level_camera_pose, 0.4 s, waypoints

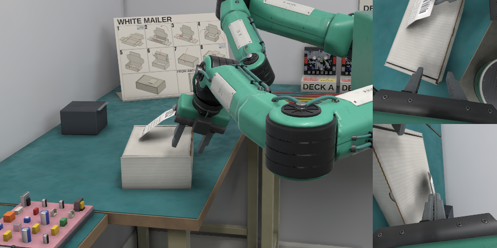R -27 375 1457, -90 43 3, -43 -90 1, 0. L -4 422 1324, -32 84 44, 95 30 12, 50. Base. Camera 524, -1 27 96, 100 2 0
R493594614410543503457410501000 L499606581468584544595530512050 B500500500

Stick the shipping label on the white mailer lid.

R494602614410542503458409501000 L499606581468584544595531512050
